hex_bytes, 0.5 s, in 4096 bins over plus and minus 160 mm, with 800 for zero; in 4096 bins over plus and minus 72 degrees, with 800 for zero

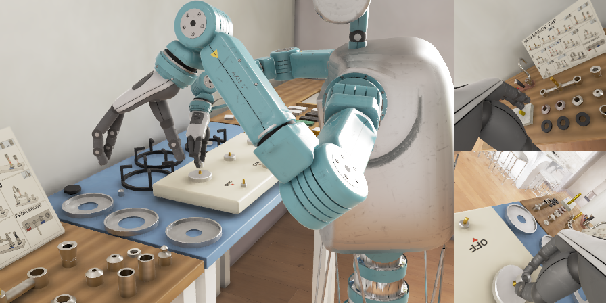R -85 531 1456, 0 100 0, -30 0 -95, 5, tips 16 33 124, 16 62 125, 7 44 65. L -139 286 823, 0 100 0, 100 0 -1, 96, tips 15 12 123, 21 -106 124, 4 -106 125. Base. Camera 628, -1 33 95, 100 2 0

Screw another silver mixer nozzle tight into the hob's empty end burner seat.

7FB80A8C48077F47FFFFF800800800800800800800800800800800800800800800000800800800800800800800800800800800800
